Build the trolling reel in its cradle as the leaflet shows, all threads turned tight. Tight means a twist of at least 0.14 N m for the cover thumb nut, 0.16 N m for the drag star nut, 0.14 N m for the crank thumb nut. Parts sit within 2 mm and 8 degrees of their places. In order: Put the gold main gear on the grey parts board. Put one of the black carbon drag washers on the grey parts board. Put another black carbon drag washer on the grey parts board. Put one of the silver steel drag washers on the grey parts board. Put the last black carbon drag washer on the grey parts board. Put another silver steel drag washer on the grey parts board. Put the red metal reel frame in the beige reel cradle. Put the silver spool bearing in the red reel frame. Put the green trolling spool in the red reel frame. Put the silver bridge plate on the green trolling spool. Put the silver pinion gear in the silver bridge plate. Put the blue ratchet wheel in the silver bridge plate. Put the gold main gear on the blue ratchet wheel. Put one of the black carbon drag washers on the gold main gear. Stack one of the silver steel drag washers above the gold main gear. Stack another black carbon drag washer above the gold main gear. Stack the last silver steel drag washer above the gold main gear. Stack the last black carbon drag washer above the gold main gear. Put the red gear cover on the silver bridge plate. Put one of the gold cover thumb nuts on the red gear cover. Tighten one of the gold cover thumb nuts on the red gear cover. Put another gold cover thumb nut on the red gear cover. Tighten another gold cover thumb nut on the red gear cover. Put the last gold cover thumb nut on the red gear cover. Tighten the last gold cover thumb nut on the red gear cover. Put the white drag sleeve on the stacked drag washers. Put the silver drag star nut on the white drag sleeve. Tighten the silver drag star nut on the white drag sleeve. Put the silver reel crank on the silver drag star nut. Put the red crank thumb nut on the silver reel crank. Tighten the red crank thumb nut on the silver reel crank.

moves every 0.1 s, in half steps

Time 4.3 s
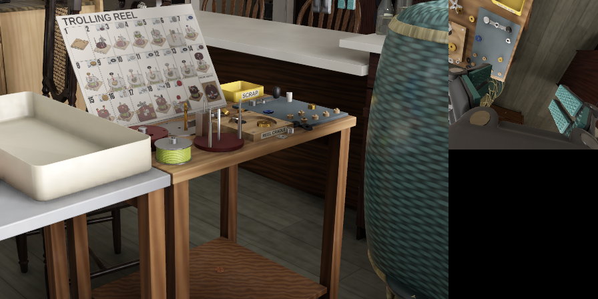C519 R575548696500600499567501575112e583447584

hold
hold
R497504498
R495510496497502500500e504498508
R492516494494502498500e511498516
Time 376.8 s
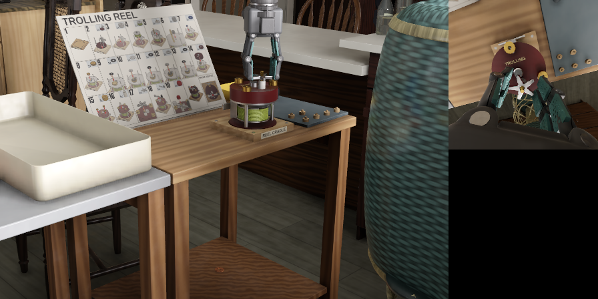C519 R523575630500600499600500505050e625452633

R507502498503608500500e469454399
R504502498503592500500
R504502498500560500500
R501502498500526500500
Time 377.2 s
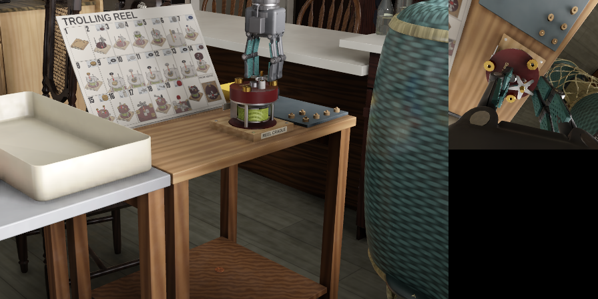C519 R524575629500600500582500443050e619445616

hold
hold
R500502500501498498511
hold
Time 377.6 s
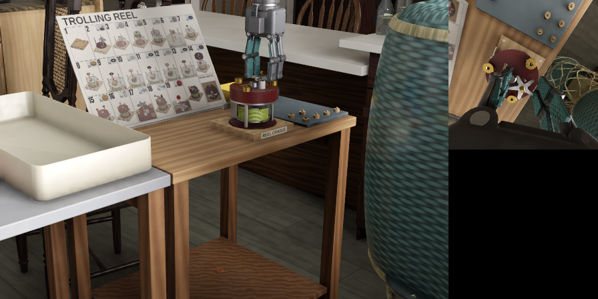C519 R524575629500600500581500441053e619444615

hold
hold
R500498500500490500500
R497500500500464500500e515514539
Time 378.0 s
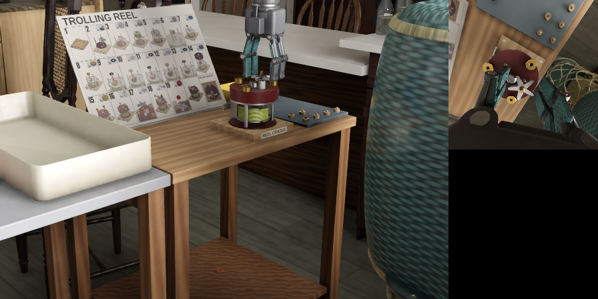C519 R524575629501600500582500443061e619444615

R497500500500434500500
R496500502500410500500e526536588
R496500499500396500500
R494500498500392500500e524552597
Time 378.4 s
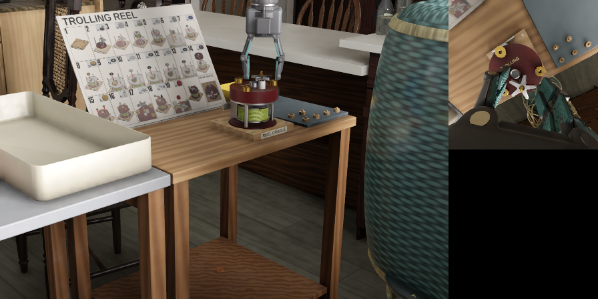C519 R523575629500600500600500501061e624451632

R494500498500394500500
R494500498500394500500e514558587
R495500496501392498500
R496502495501392498500e507560576
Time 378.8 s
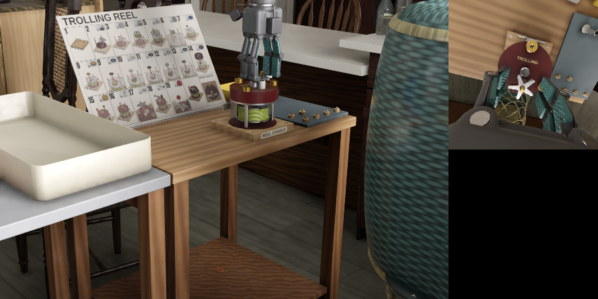C519 R522575629500600500569500572061e628463650

R498500493498392499500
R498500493498392499500
R499500494500392500500e502554554
R499500494500392500500
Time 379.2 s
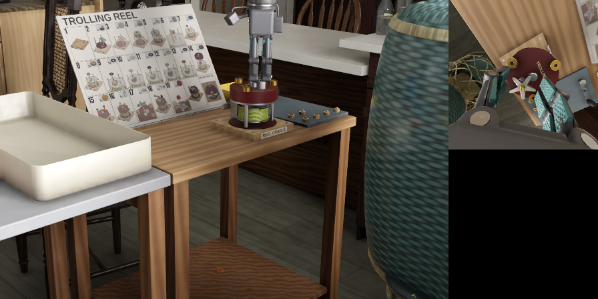C519 R522575628500600500495500600061e629475663

R501500496500394500500e501554548
R502500494501394498500
R502500494501392498500e498552542
R502500494500392500500
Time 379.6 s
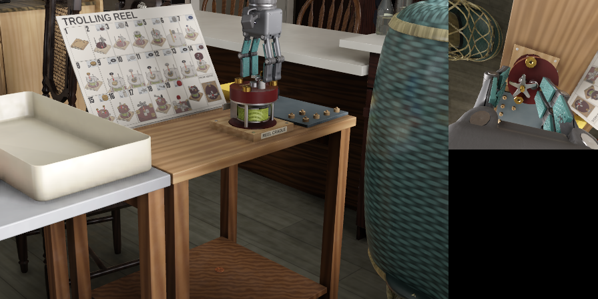C519 R522575627500600501425500567061e629486673

R504502498498396499500
R505500496500408500500e499540527
R502500497500428500479
R501500498500462500500
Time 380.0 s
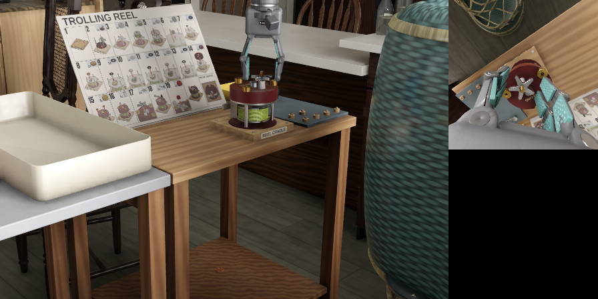C519 R523575627500600500400500506060e629494679

R500500500500488500500
hold
R498500499500510500500
R498500499500540500500e498486489
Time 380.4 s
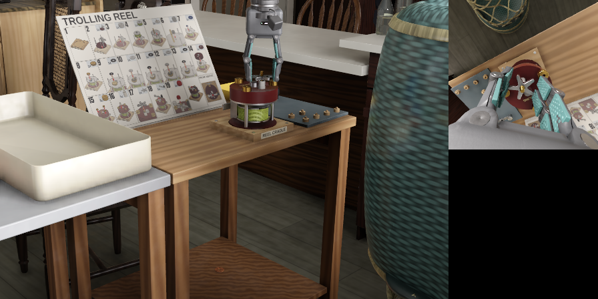C519 R523575627500600500400500503050e629494679

R496500499500572500500
R494500501500596500500e499460472
R496500502500608500500
R498500503500614500500e499452464
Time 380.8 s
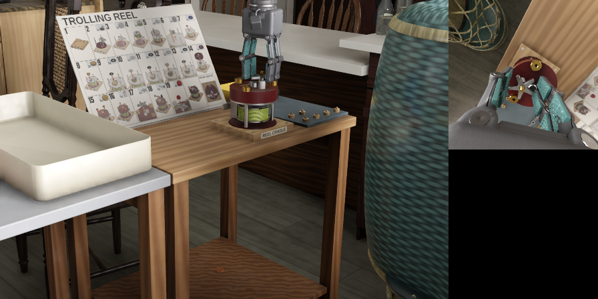C519 R522575627500600500422500563050e629487673

R498500503500616500500
R499500504500614500500e500448457
R499500504500614500500
R501500506500614500500e500446447
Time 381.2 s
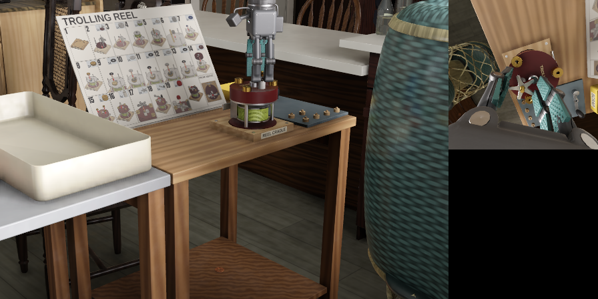C519 R521575628500600500495500600050e628475664

R504500505500616500500
R504500505500616500500e499442436
R505500504500614500500
R506500502500614500500e491442426
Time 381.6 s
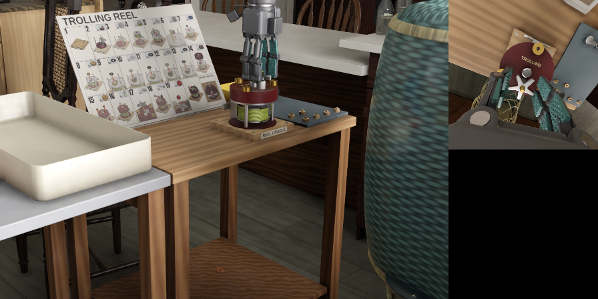C519 R522575629500600500572500569050e627463650

R506500502502616501500
R507500500502614501500e484442409
R507500500502614501500
R507500500500614500500e475450398
